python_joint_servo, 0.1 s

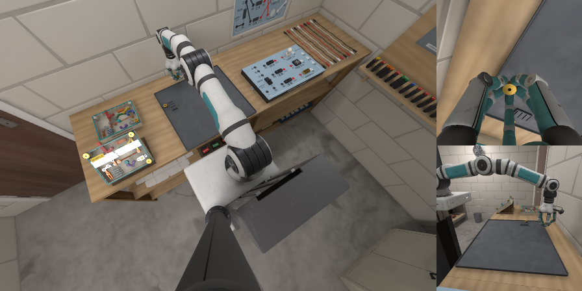R joints 1 72 39 0 69 -160, 802 -11 82, 0 0 -100, -94 35 0, 20, tips 0 -18 147, 17 -5 147, 10 15 146, -10 15 147, -16 -5 146. Torso joints 765. Base. Camera -8 158 825, 31 -19 -93, -51 -86 0
arm.servo_j([0.016, 1.259, 0.676, -0.001, 1.205, -2.797])
arm.gripper.move(0.020)
arm.move_thumb(0.000, -0.018, 0.147)
arm.move_index(0.017, -0.005, 0.147)
arm.move_middle(0.010, 0.015, 0.146)
arm.move_ring(-0.010, 0.015, 0.147)
arm.move_little(-0.016, -0.005, 0.146)
torso.move(0.765)
base.move(0.000, 0.000, 0.000)

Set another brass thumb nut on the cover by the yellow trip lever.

arm.servo_j([0.016, 1.264, 0.667, -0.001, 1.208, -2.795])
arm.gripper.move(0.005)
arm.move_thumb(0.000, -0.007, 0.140)
arm.move_index(0.001, 0.000, 0.137)
arm.move_middle(0.003, 0.002, 0.138)
arm.move_ring(-0.001, 0.001, 0.138)
arm.move_little(-0.002, 0.000, 0.138)
base.move(0.000, 0.004, 0.000)
